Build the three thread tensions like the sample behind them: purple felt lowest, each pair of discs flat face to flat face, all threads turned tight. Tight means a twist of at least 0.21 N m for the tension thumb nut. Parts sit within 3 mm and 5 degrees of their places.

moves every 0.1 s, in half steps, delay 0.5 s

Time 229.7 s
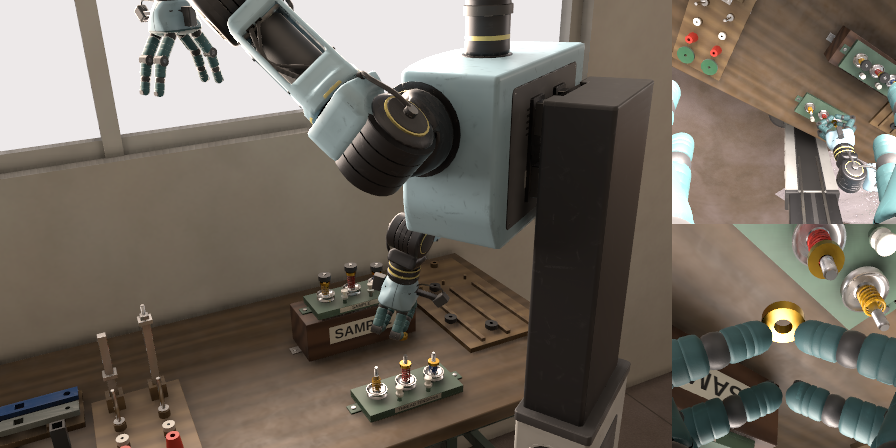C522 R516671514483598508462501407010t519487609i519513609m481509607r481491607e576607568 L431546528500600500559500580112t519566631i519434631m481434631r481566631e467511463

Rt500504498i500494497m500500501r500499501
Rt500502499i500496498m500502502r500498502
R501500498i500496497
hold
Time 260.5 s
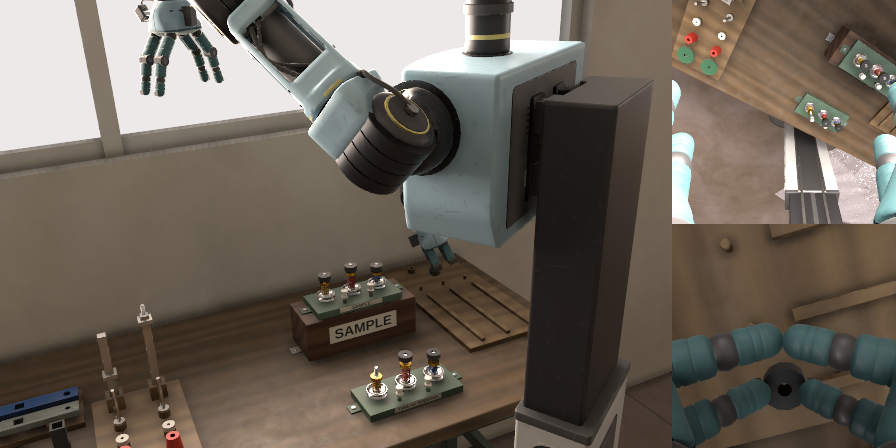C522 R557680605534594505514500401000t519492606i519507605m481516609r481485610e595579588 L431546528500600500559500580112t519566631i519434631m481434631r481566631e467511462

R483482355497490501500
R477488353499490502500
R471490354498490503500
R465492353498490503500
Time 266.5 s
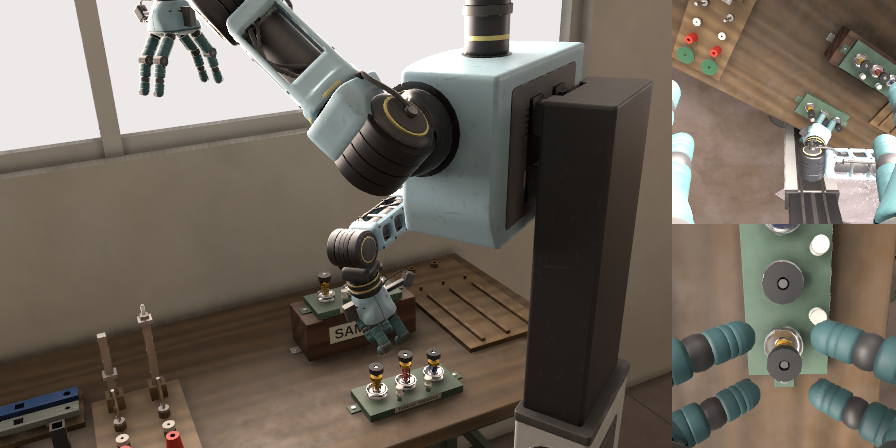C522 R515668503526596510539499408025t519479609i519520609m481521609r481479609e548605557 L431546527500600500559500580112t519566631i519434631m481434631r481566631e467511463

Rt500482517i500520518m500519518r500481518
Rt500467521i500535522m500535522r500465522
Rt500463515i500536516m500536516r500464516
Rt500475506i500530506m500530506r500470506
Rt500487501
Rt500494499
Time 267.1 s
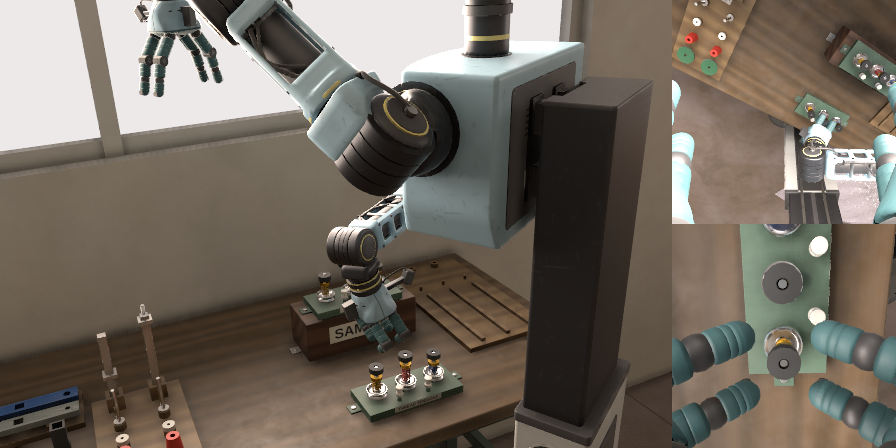C522 R515668503526596510539499408027t519478611i519521610m481522610r481478610e548604557 L431546527500600500559500580112t519566631i519434631m481434631r481566631e467511463

hold
Rt500505499i500493500m500493500r500507500
R504494501t500512500i500487500m500487500r500513500
R507488500t500512500i500487500m500487500r500513500
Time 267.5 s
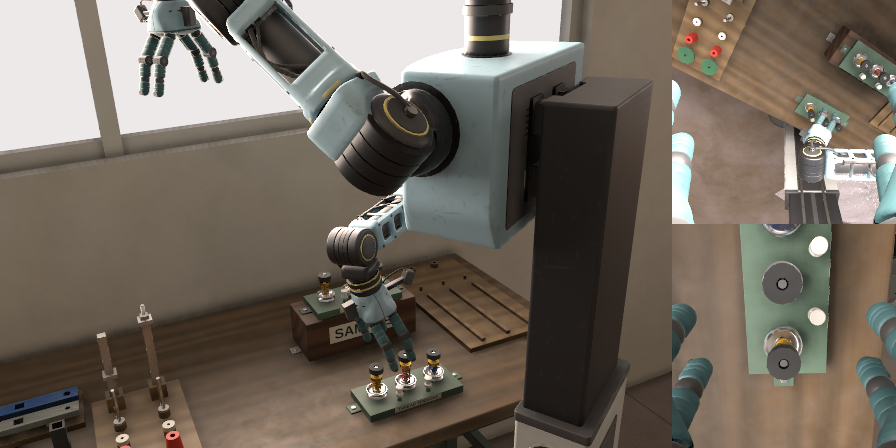C522 R515668503526596510539499408102t519440632i519558632m481559632r481442632e548604557 L431546527500600500559500580112t519566631i519434631m481434631r481566631e467511463

R511484502499498502500t500512500i500488500m500488500r500512500
R512482503499492502500t500512500i500488500m500488500r500512500
R513486506498476503500t500512500i500488500m500488500r500512500
R513490509499458504500t500512500i500488500m500488500r500512500
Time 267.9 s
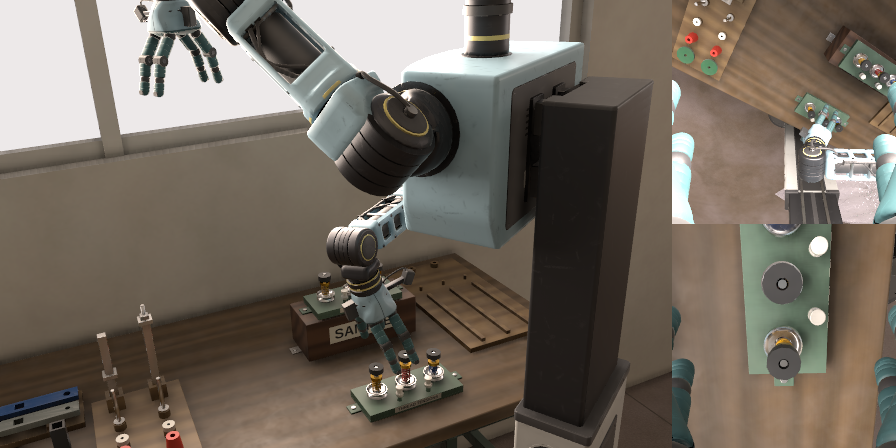C522 R515668503526596510539499408112t519435631i519565631m481565631r481435631e548604557 L431546527500600500559500580112t519566631i519434631m481434631r481566631e467511463

R512494510498446506500t500512500i500488500m500488500r500512500
R512496510496438507500t500512500i500488500m500488500r500512500
R512496510496434507500t500512500i500488500m500488500r500512500
R511498512494430506500t500512500i500488500m500488500r500512500
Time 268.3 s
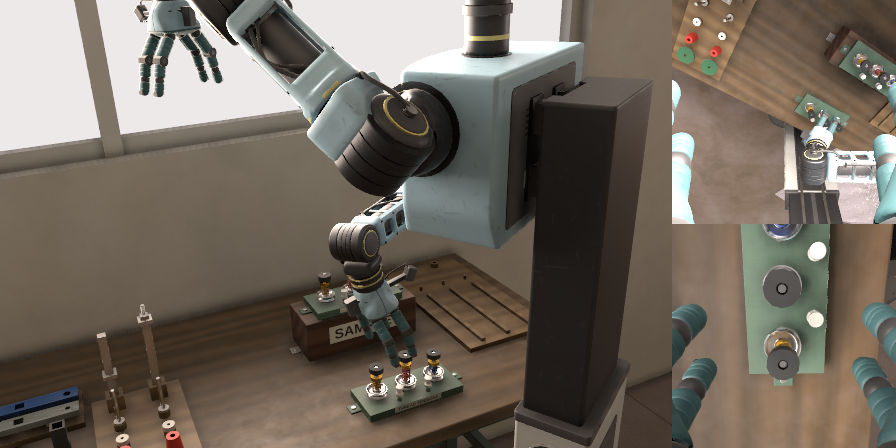C522 R516666504525596510540499408083t519451631i519550631m481550631r481450631e549604558 L431546527500600500559500580112t519566631i519434631m481434631r481566631e467511463

R508498510494428506500t500512500i500488500m500488500r500512500
R508500510492428504500t500511500i500488500m500488500r500512500
R506500506492430504500t500505500i500493500m500490500r500507500
R504502508493430503500t500504500i500495500m500495500r500505500
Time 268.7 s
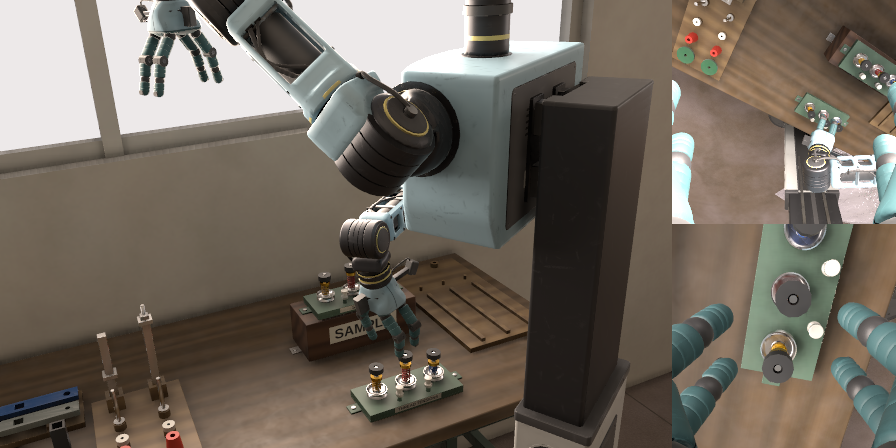C522 R518664505519597514561499421054t519466631i519536631m481536631r481464631e548602561 L431546527500600500559500580112t519566631i519434631m481434631r481566631e467511463

R504500505493432503500t500502499i500498499m500498499r500502499
R504500505492436502500t500507498i500491497m500493497r500509497
R503500502493440500500t500502499i500496499m500496499r500504499
R503500502493444500500t500506498i500491497m500490497r500509497
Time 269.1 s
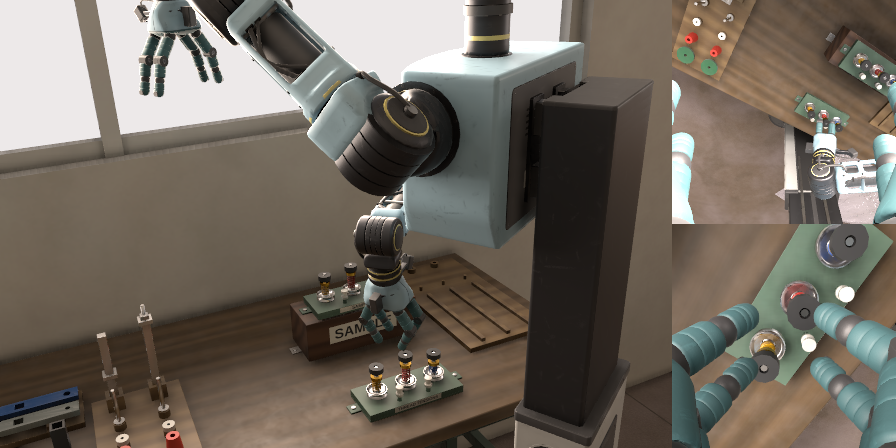C522 R519664507510598517586500450027t519480631i519523631m481523631r481477631e547598565 L431546527500600500559500580112t519566631i519434631m481434631r481566631e467511463

R503500502493446500500t500497501i500502501m500502501r500498501
R503502499493446500500m500503502
R504502498493442500500i500504502m500505502r500496502
R504502498494440498500
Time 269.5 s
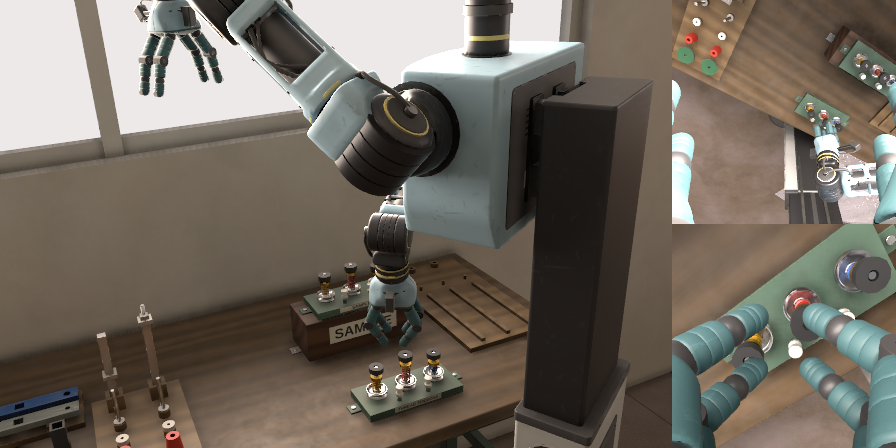C522 R519665508503599515599500484016t519485630i519517630m481517630r481483630e546594568 L431546527500600500559500580112t519566631i519434631m481434631r481566631e467511463

R506500499494436498500
R507500497493434496500
R508502496493432496500
R508502496492432495500
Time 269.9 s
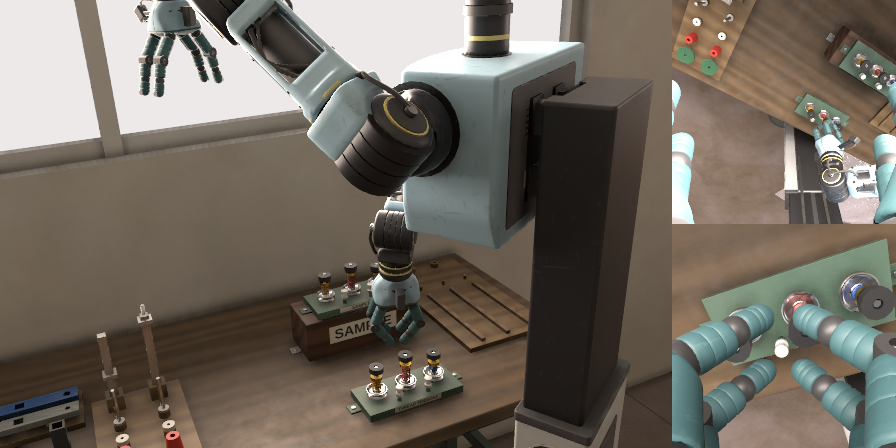C522 R519665508499599511599500515012t519486630i519514630m481513630r481486630e546591571 L431546528500600500559500580112t519566631i519434631m481434631r481566631e467511463

R509502497493436496500
R509502497494444494500
R512504496496450495500
R511504495496456495500
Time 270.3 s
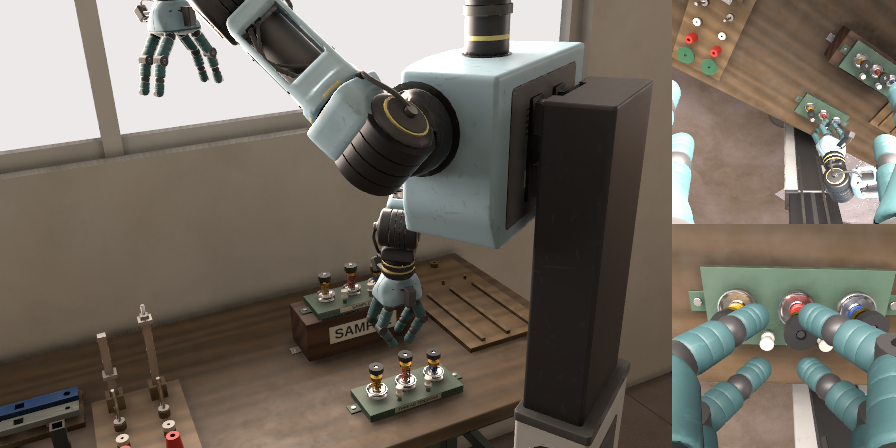C522 R519665508496600507588500547016t519484631i519516631m481516631r481484631e545587573 L431546528500600500559500580112t519566631i519434631m481434631r481566631e467511463

R512508496498468496500
R511510498
R512512500500490500500
R512512500500496500500
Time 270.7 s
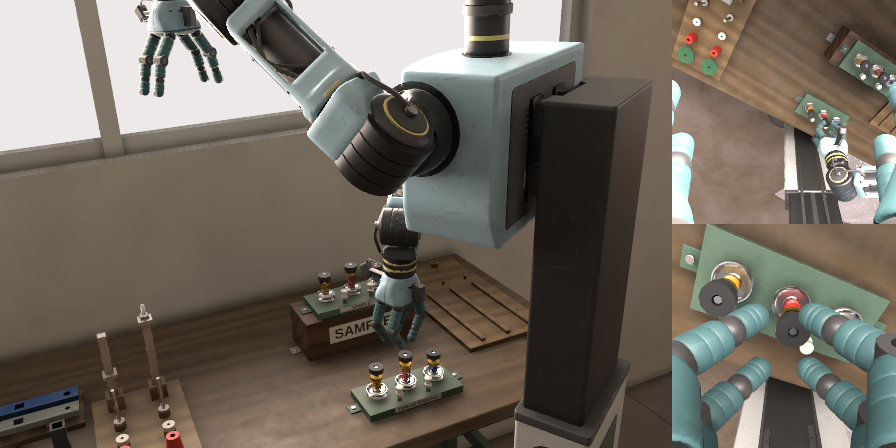C522 R521666507498600502567500574016t519484631i519516631m481516631r481484631e543583574 L431546528500600500559500580112t519566631i519434631m481434631r481566631e467511463

R509510501
hold
hold
hold
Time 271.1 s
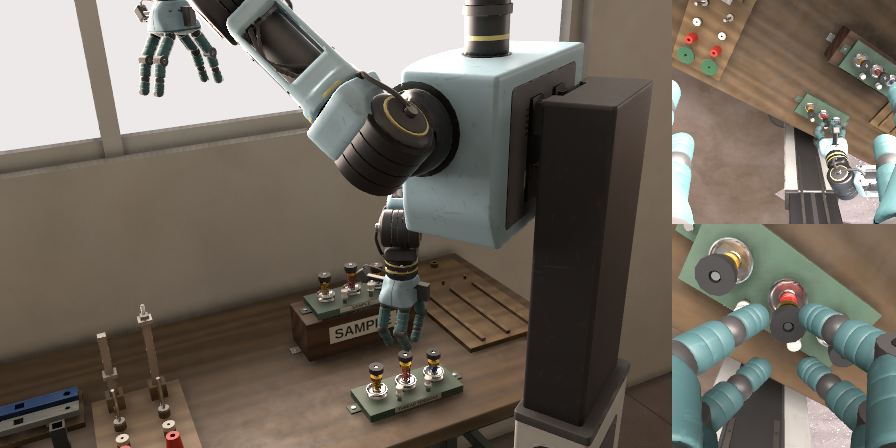C522 R522667507500600500551500586016t519484631i519516631m481516631r481484631e541581574 L431546527500600500559500580112t519566631i519434631m481434631r481566631e467511463

hold
R501514498
R501528498
R501538498
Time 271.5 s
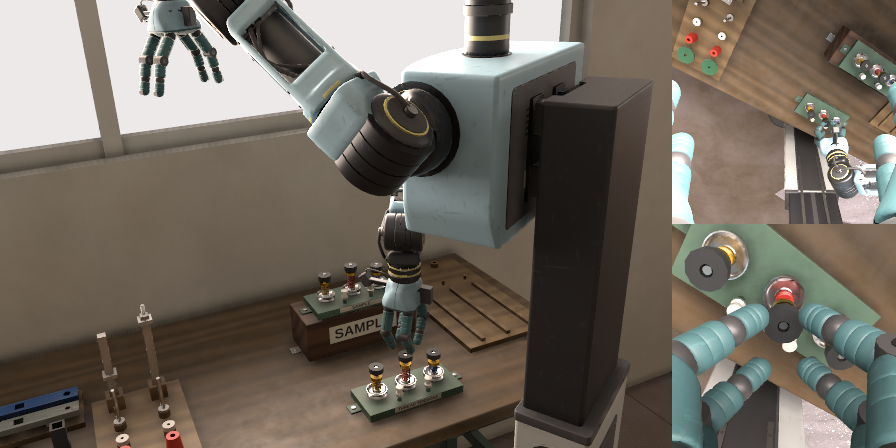C522 R523668507500600500550500587016t519484631i519516631m481516631r481484631e542582574 L431546528500600500559500580112t519566631i519434631m481434631r481566631e467511463

R501538498
R503528499500502500500
Rt500504500i500496500m500495500r500505500
R503506499500504500500
R501502498500504500500t500505500i500495500
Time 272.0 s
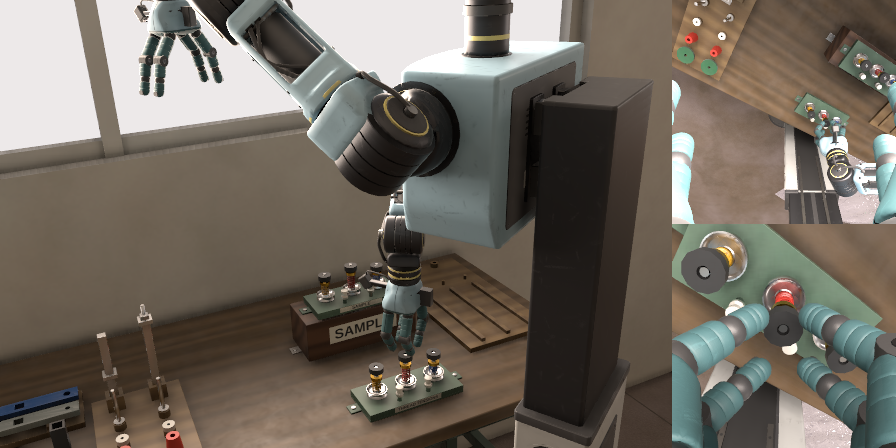C522 R523670507500600500550500587016t519484631i519516631m481516631r481484631e542583573 L431546528500600500559500580112t519566631i519434631m481434631r481566631e467511463

R501500498500506500500t500505500i500495500m500495500r500505500
R501500498500508500500t500505500i500496500m500495500r500505500
R501498498499530502500t500505500i500495500
R501500498499558502500t500505500i500495500m500495500r500505500
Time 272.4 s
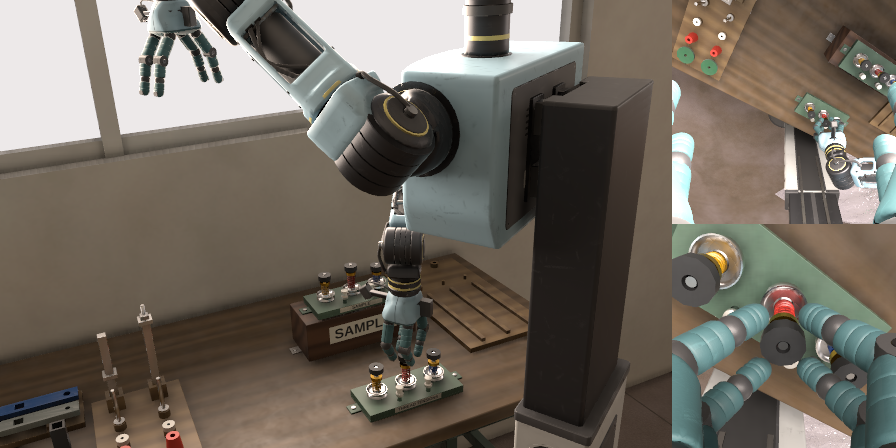C522 R523675507500600500550500586015t519485631i519516631m481515631r481484631e542585572 L431546528500600500559500580112t519566631i519434631m481434631r481566631e467511463

R503500499500596500500i500495500m500495500
R503500499500628500500t500503499i500496498m500495498r500505498
R503500499500648500500t500509496i500488494m500487494r500512494
R503500499500658500500t500514493i500481490m500480489r500519490
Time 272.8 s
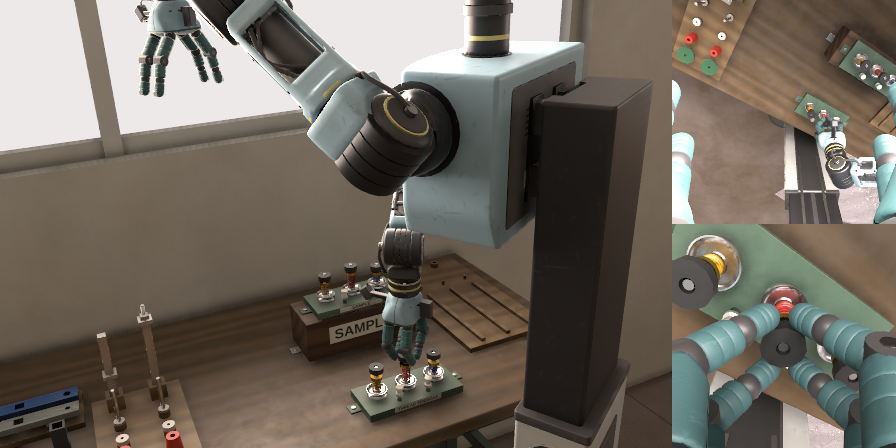C522 R523675507500600500553500585003t519491631i519510631m481510631r481490631e542586572 L431546528500600500559500580112t519566631i519434631m481434631r481566631e467511463

R503500499500662500500t500514493i500480490m500479489r500520490
R503500499500662500500i500481490r500519490
R501498498500664500500
R503498499500664500500
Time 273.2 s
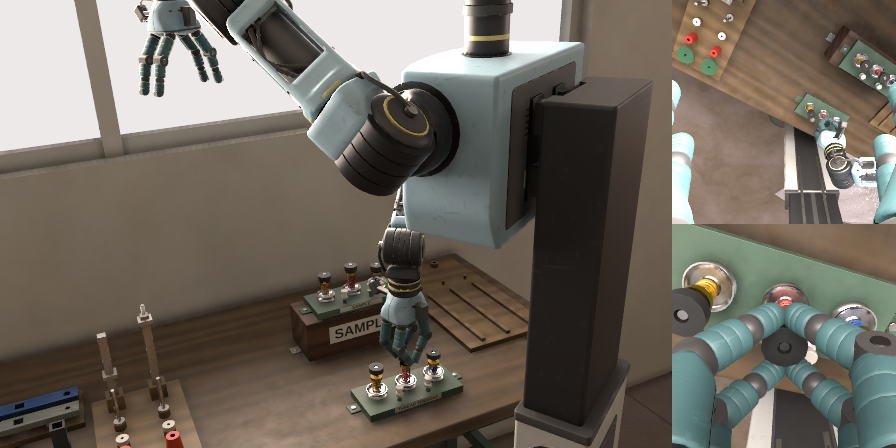C522 R523675507500600500583500556000t519493632i519507631m481507632r481493631e547590573 L431546528500600500559500580112t519566631i519434631m481434631r481566631e467511463

R503498499502664501500
R503500499502662501500
R503500499502662501500
R503500499500664500500
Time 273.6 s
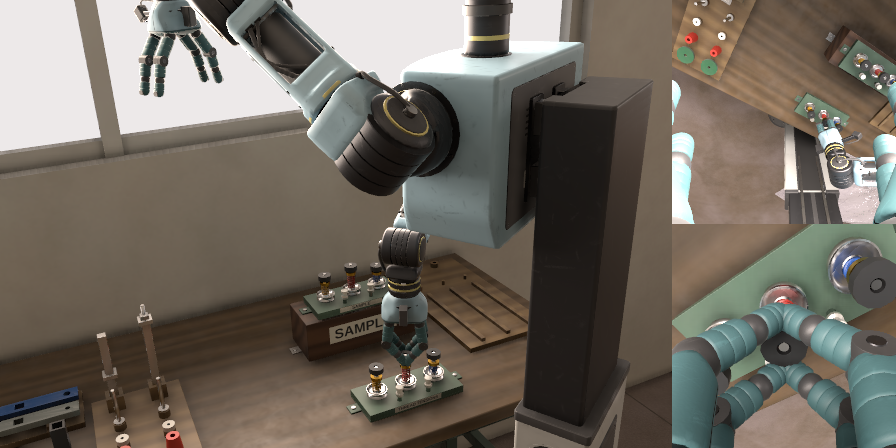C522 R523675507500600500597500475000t519496630i519503630m481504630r481498630e557598572 L431546528500600500559500580112t519566631i519434631m481434631r481566631e467511463

R503500499499664502500
R503500499500664500500
R503500499500664500500
R501498498500664500500
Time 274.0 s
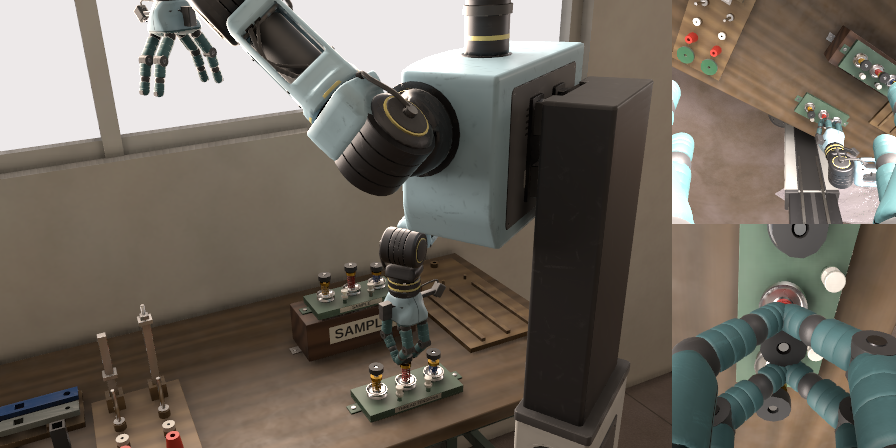C522 R523675507500600500543500410000t520496630i519503630m481504631r481498630e566605568 L431546528500600500559500580112t519566631i519434631m481434631r481566631e467511463

R501498498500664500500
R501500498500662500500
R501500498500662500500
R501500498502664501500
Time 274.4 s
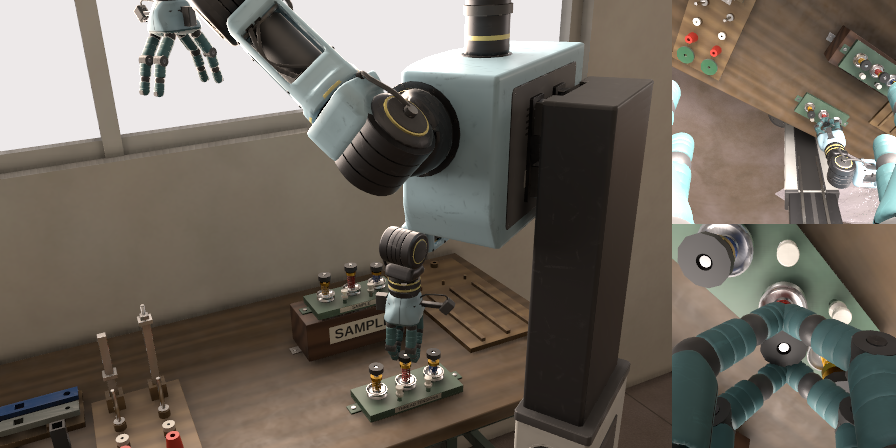C522 R523676507500600500458500409000t520496630i519503630m481504631r481498630e575611562 L431546528500600500559500580112t519566631i519434631m481434631r481566631e467511463

R501498498502664501500
R501498498502664501500
R501498498500664500500
R501500498500660500500i500484491m500482490r500515491
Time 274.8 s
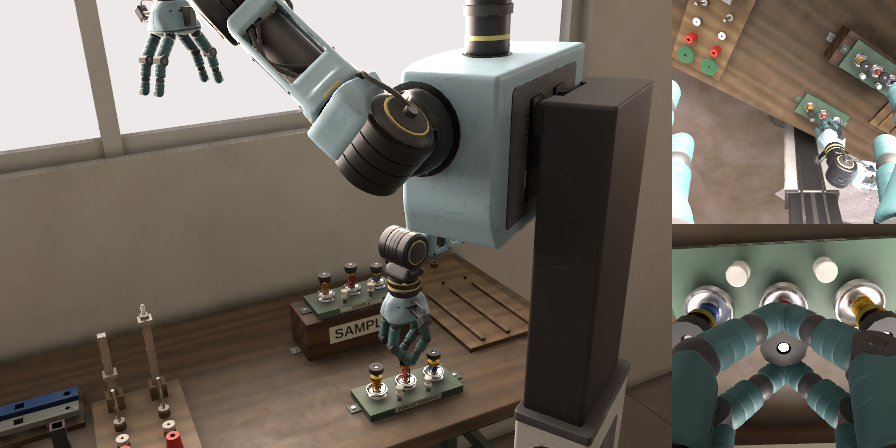C522 R523676507500600500403500474000t520496630i519503630m481504631r481498630e584616553 L431546528500600500559500580112t519566631i519434631m481434631r481566631e467511463

R501500498502642501500t499506496i500490494m500489493r500509494e531500417
R501500498502616501500t499497499i500502499m500500498r500497499
R501498498502576501500t499490501i500510501m500509500r500489501
R501498498t499489501i500512502m500511501r500487502
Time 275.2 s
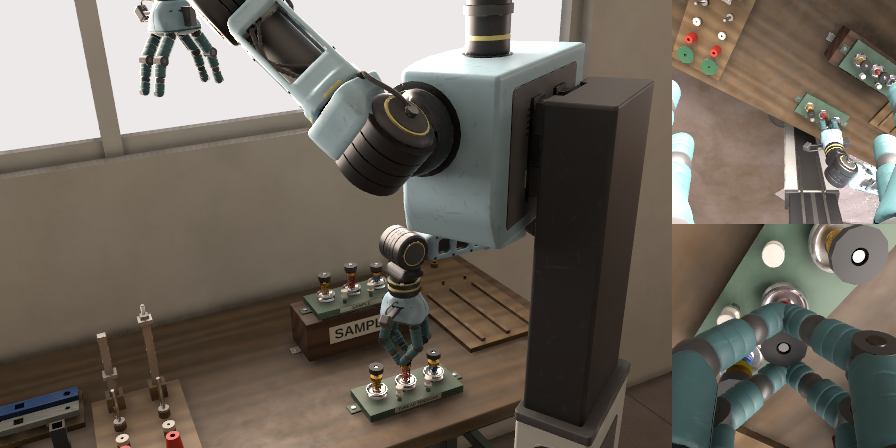C522 R523676507500600500418500557000t520496630i519504630m481504631r481498630e592619541 L431546527500600500559500580112t519566631i519434631m481434631r481566631e467511463

Rt499490501i500513502m500511501r500486502
Rt500496501r500490502
Rt500500501i500503500m500502500r500497500
Rt500501500i500499500m500499500r500501500
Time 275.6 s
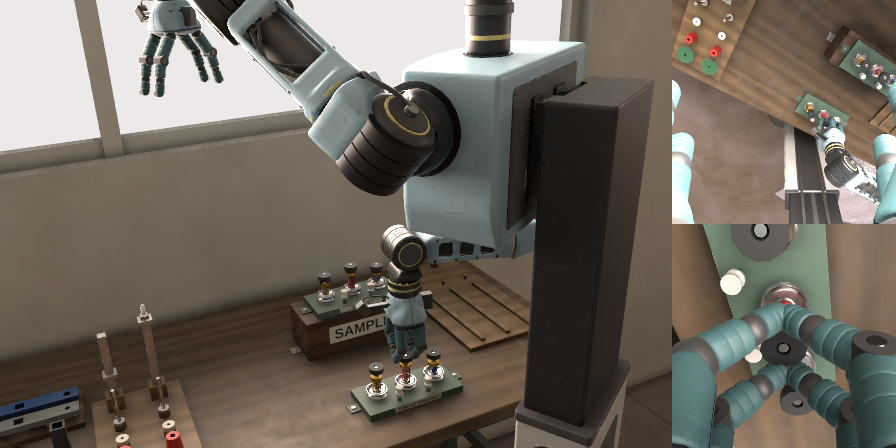C522 R523676507500600500483500599000t519496630i519503629m481504630r481498629e597620527 L431546527500600500559500580112t519566631i519434631m481434631r481566631e467511463

R503500499500496500500r500503500
R503500499500474500500
R501498498500448500500
R501498498500410500500
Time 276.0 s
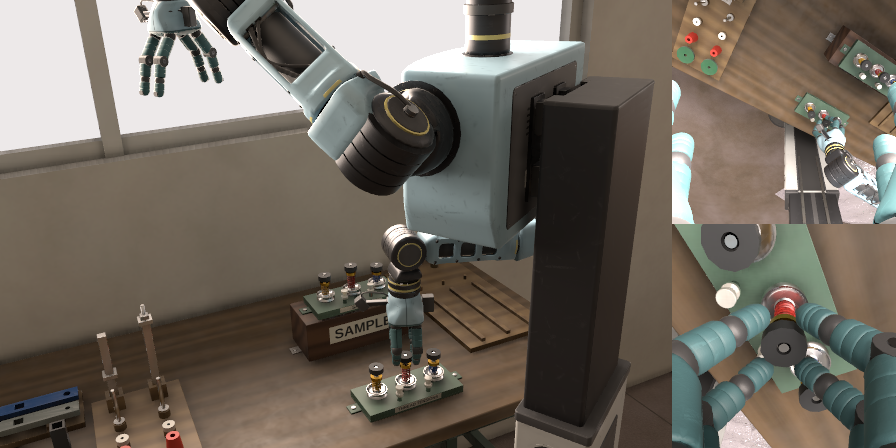C522 R523676507500600500501500600015t518484631i519516631m481515631r481484631e598619524 L431546527500600500559500580112t519566631i519434631m481434631r481566631e467511463

R500498500500382500500
R502500501500362500500e468498589
R502500501500354500500
R503500499500350500500
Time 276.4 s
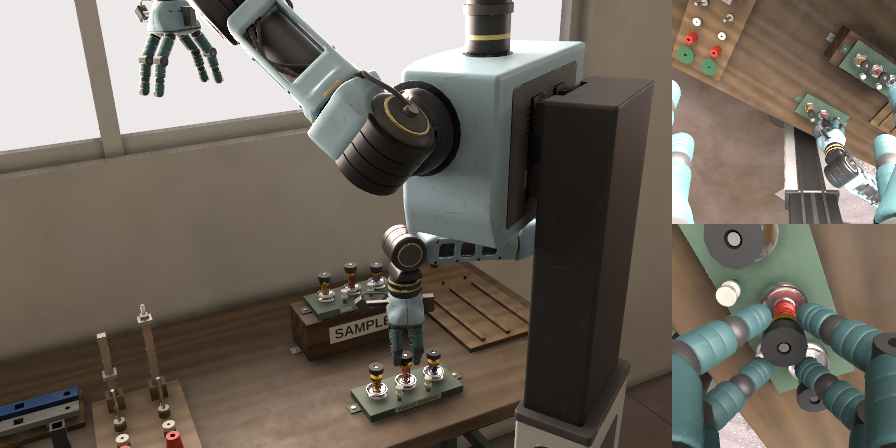C522 R523676507500600500495500600013t518485631i519515631m481514631r481485631e598619525 L431546527500600500559500580112t519566631i519434631m481434631r481566631e467511463

R503500499500348500500
R503500499500348500500
R503500499498348499500
R502500501499348497500
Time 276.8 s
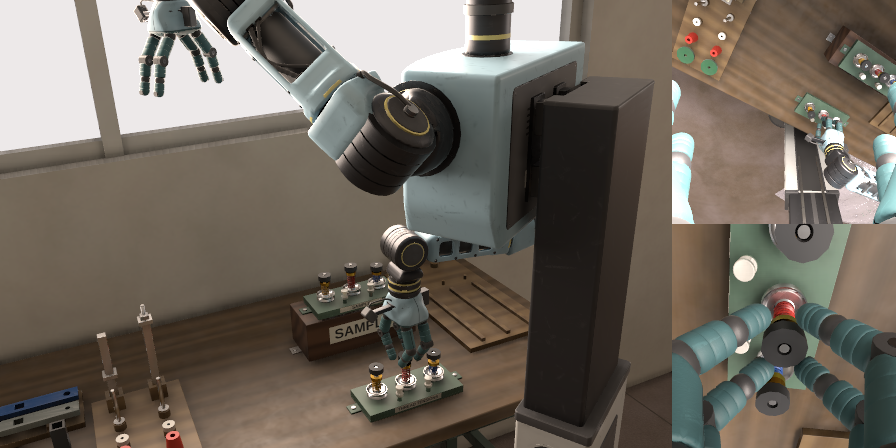C522 R523675507500600500438499578013t518485631i519515631m481514631r481486631e595620534 L431546527500600500559500580112t519566631i519434631m481434631r481566631e467511463

R502500501501348498500
R500500500501348498500
R502500501501348498500
R503500499501348498500e443466554
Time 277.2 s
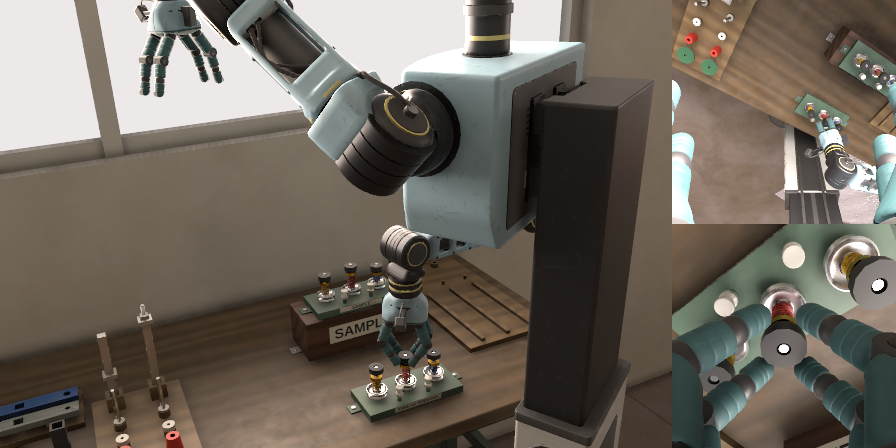C522 R523676507499600501400499509013t518485631i519515631m481514631r481486631e588618547 L431546528500600500559500580112t519566631i519434631m481434631r481566631e467511463

R503498499500348500500
R501498498498348499500
R502500501499348497500
R502500501501348498500
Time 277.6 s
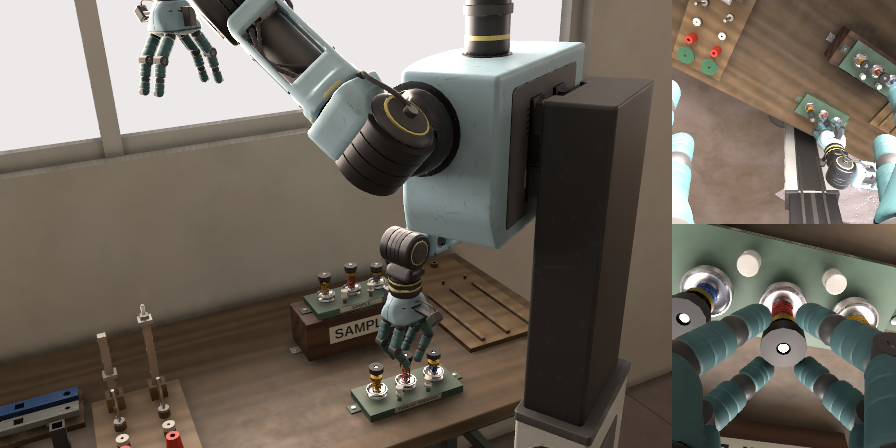C522 R523676507499600501425500433013t518485631i519515631m481514631r481486631e581614557 L431546528500600500559500580112t519566631i519434631m481434631r481566631e467511463

R502500501501348498500
R501498498500348500500
R501498498500348500500
R501498498500348500500
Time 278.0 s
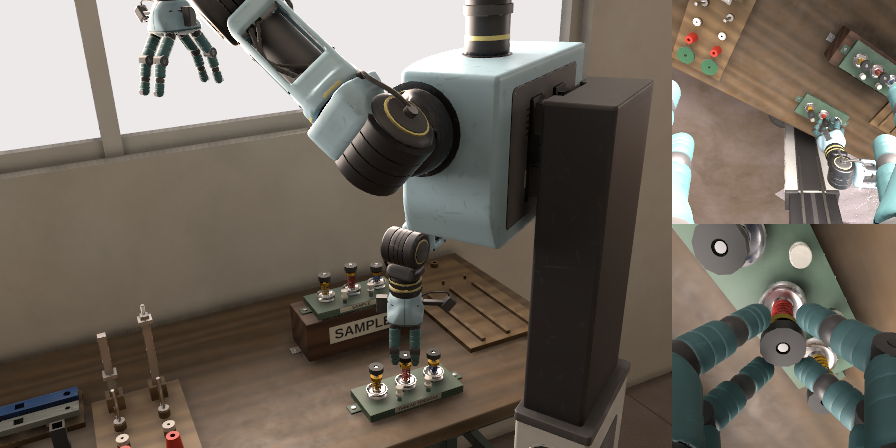C522 R523676507499600500498500400013t518485631i519515631m481514631r481486631e573609564 L431546528500600500559500580112t519566631i519434631m481434631r481566631e467511463

R502500501501348498500
R502500501501348498500
R500500500501348498500
R500498500500348500500
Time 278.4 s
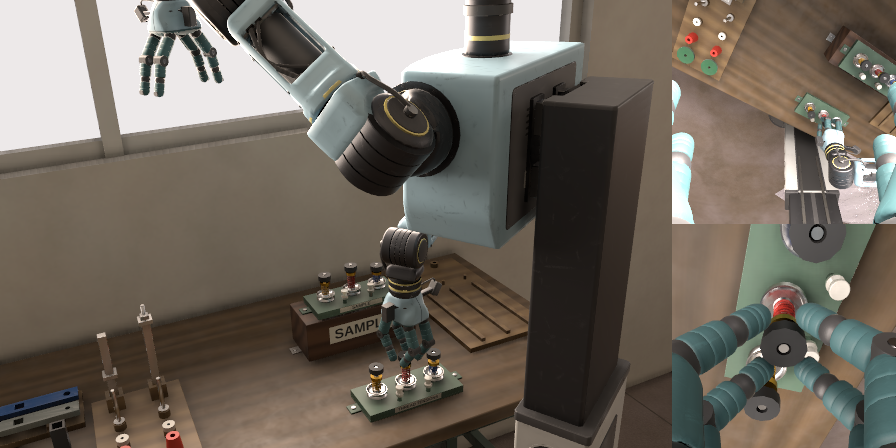C522 R523676507500600500571500430013t518485631i519515631m481514631r481486631e564603569 L431546528500600500559500580112t519566631i519434631m481434631r481566631e467511463

R503498499500350500500t500505500i500495500m500496500r500505500
R503498499500368500500
R503500499500392500500i500495500m500496500r500505500
R502500501500428500500t500505500i500495500m500496500r500505500
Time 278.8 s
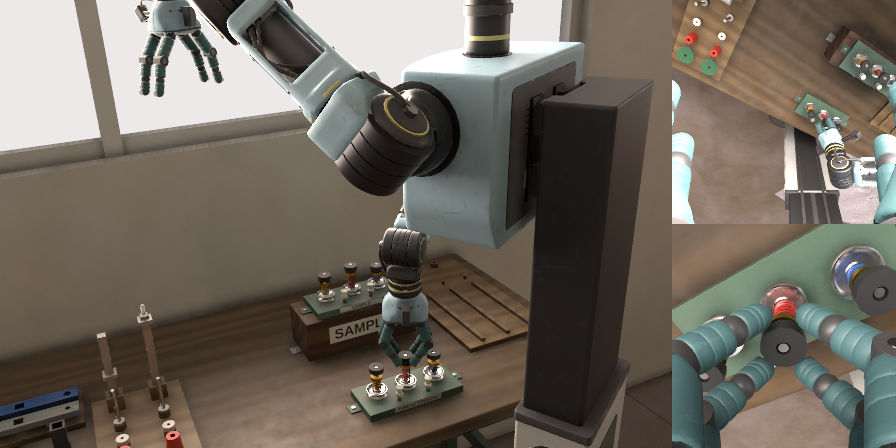C522 R523676507500600500600500504013t518485631i519515631m481514631r481486631e555597572 L431546528500600500559500580112t519566631i519434631m481434631r481566631e467511463

Rt500505500i500495500m500496500r500505500
Rt500505500i500495500m500496500r500505500
Ri500499500m500495500r500501500
Rt500503498i500495497m500496498r500506497
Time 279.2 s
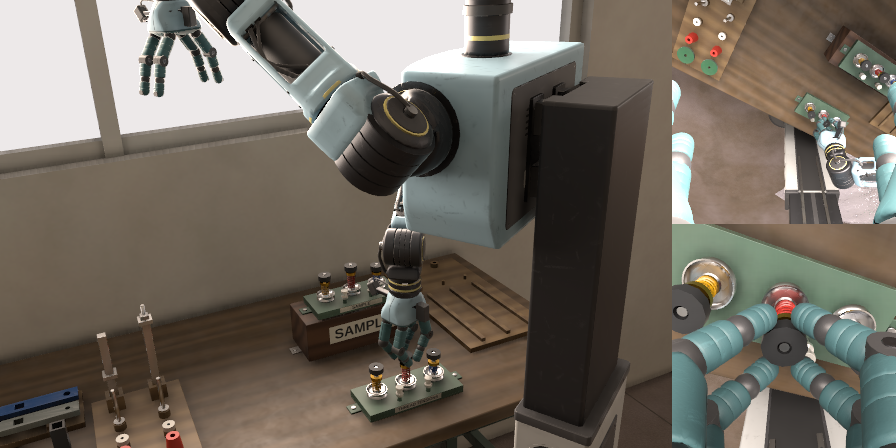C522 R523676507500600500569500572006t518489631i519511631m481511631r481489631e546589573 L431546528500600500559500580112t519566631i519434631m481434631r481566631e467511463

Rt500507495i500487493m500489494r500513493
R501500498502504501500t500512493i500481489m500483490r500520489
R501500498502526501500i500481490m500483490r500520489
R501498498502552501500m500484491
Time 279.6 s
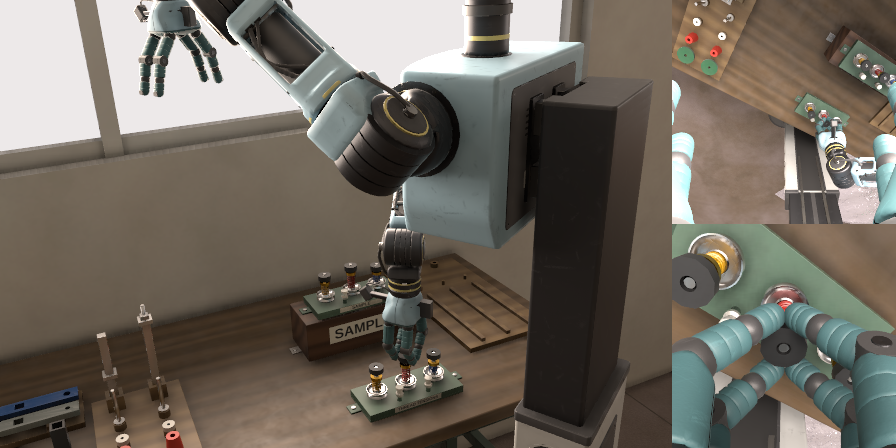C522 R523676507500600500550500587000t519493632i519508632m481508631r481492632e542586572 L431546527500600500559500580112t519566631i519434631m481434631r481566631e467511463

R501498498500590500500
R503498499500618500500r500515491
R501498498500638500500
R503498499500648500500
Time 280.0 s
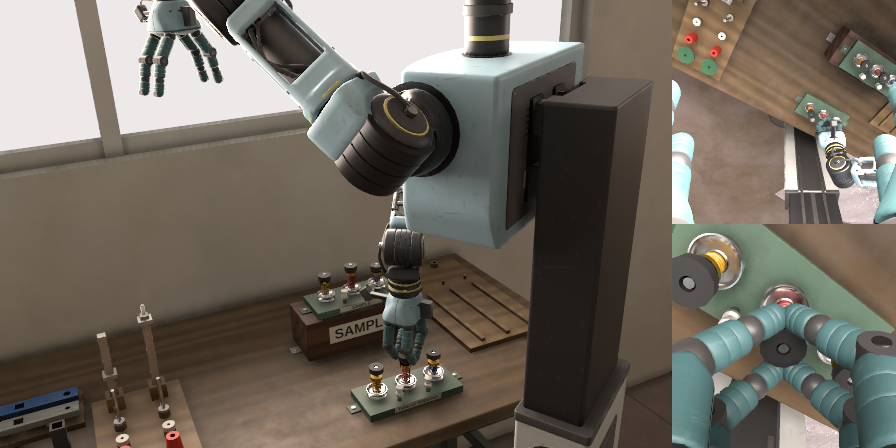C522 R523676507500600500551500586000t519495630i519506630m481505630r481494631e542586572 L431546527500600500559500580112t519566631i519434631m481434631r481566631e467511463

R503498499500652500500
R503498499499652502500
R503498499499652502500
R503498499499652502500
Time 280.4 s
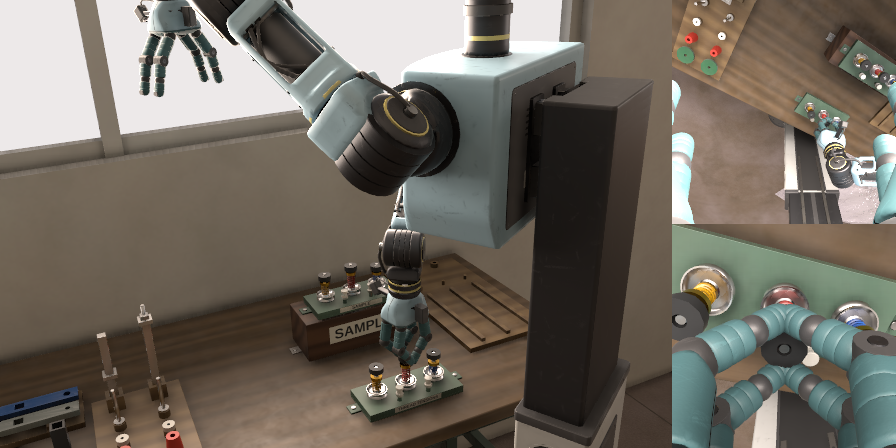C522 R523676507500600500584500554000t519497629i519503630m481503629r481498630e547590572 L431546528500600500559500580112t519566631i519434631m481434631r481566631e467511463

R501498498500654500500
R501498498500652500500
R503498499500652500500
R503498499500652500500
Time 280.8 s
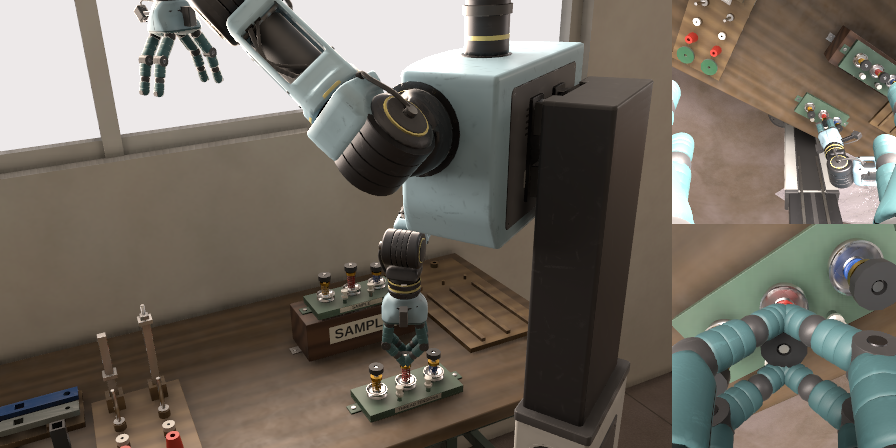C522 R523676507500600500597500477000t519497629i519503630m481503629r481498629e555597572 L431546528500600500559500580112t519566631i519434631m481434631r481566631e467511463

R503498499500654500500
R503498499502654501500
R503498499502654501500
R501498498501652503500
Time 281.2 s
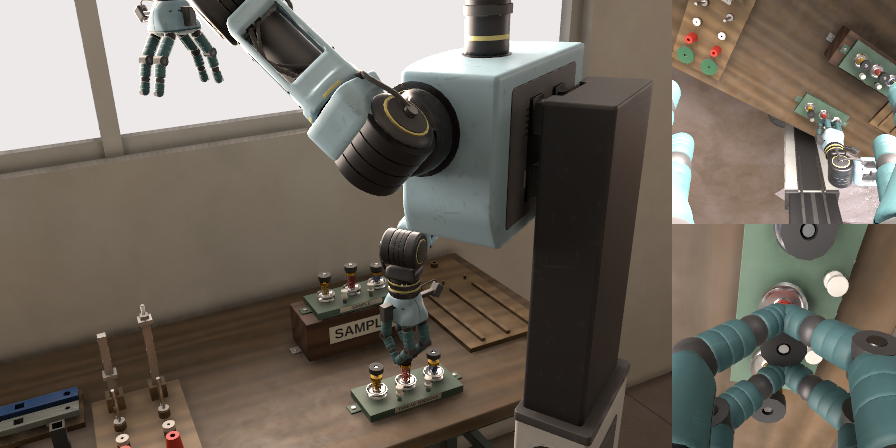C522 R523676507500600500549500413000t519497629i519503629m481503629r481498629e564604569 L431546528500600500559500580112t519566631i519434631m481434631r481566631e467511463

R503498499499652502500
R501498498499652502500
R503498499500652500500
R501498498500652500500
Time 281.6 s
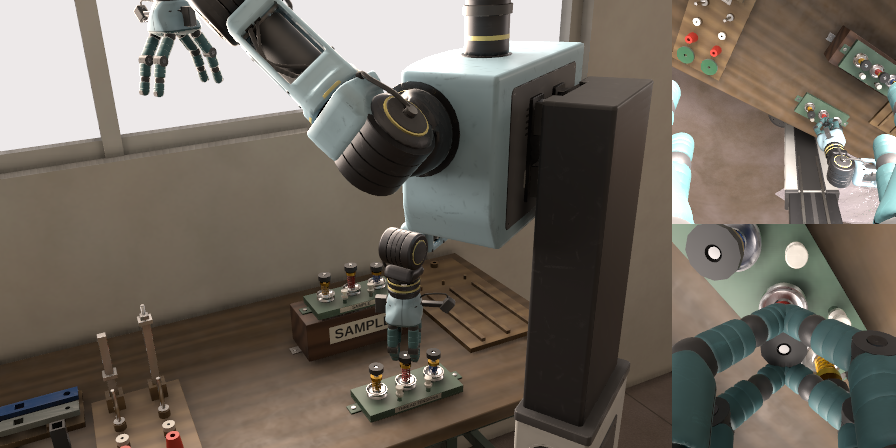C522 R523676507500600500470500405000t519497629i519503629m481503629r481498629e573610564 L431546528500600500559500580112t519566631i519434631m481434631r481566631e467511463

R503498499502652501500
R501498498502654501500
R503498499502654501500e541514427
R501498498500654500500
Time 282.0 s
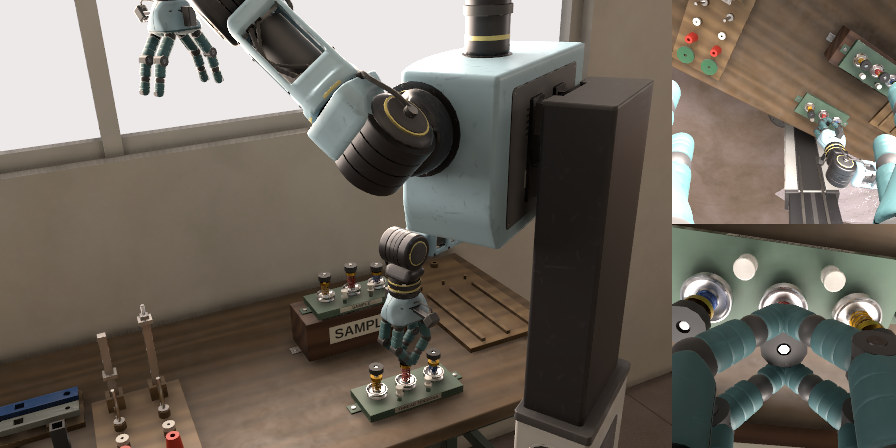C522 R523676507500600500410500456000t519497629i519503629m481503629r481498629e581615556 L431546528500600500559500580112t519566631i519434631m481434631r481566631e467511463

R501498498500652500500
R501498498502648501500i500486492m500487493r500514492
R501498498502632501500t499504498i500492495m500492496r500508495
R501498498502608501500t499496501i500503500m500502500r500497500
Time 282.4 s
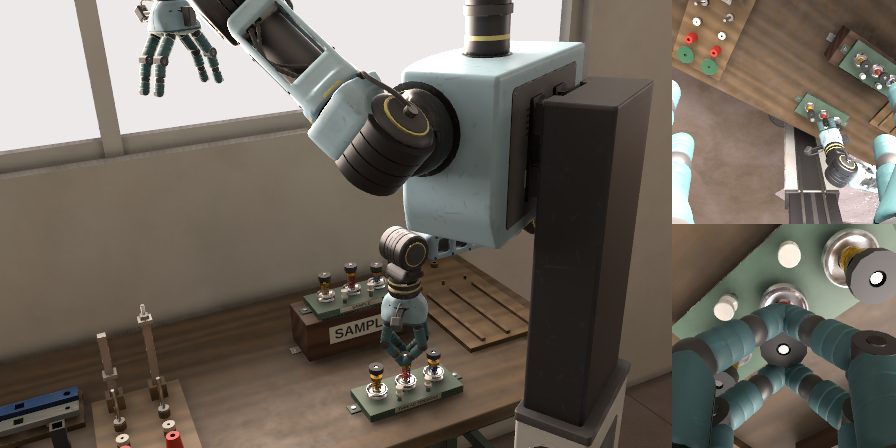C522 R523676507500600500407500536000t519497629i519503629m481503629r481498629e589618546 L431546527500600500559500580112t519566631i519434631m481434631r481566631e467511463

R501498498502572501500t499490502i500511502m500510502r500489502e512498460
Rt499489502i500513502m500511502r500487502
R503498499t499490502i500513502m500511502r500487502
Rt500496500i500509501r500490501
